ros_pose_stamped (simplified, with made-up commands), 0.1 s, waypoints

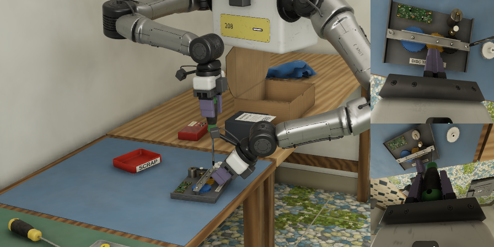R 354 126 201, -1 4 -100, -94 -34 0, 33. L 396 192 34, 35 -62 -70, -88 -48 0, 0. Base. Camera 1454 1329 707, -61 -73 -31, -76 65 -5
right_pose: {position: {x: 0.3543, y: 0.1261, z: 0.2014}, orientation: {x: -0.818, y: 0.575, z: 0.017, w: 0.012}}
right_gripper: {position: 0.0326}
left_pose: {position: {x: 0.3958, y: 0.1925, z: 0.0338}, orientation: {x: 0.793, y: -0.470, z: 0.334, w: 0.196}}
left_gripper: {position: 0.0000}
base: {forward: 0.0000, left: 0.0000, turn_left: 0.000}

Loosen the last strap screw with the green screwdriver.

right_pose: {position: {x: 0.3542, y: 0.1253, z: 0.2012}, orientation: {x: -0.567, y: 0.824, z: 0.012, w: 0.017}}
right_gripper: {position: 0.0000}
left_pose: {position: {x: 0.3940, y: 0.1929, z: 0.0279}, orientation: {x: 0.796, y: -0.466, z: 0.334, w: 0.195}}
left_gripper: {position: 0.0002}
base: {forward: 0.0001, left: 0.0003, turn_left: 0.000}
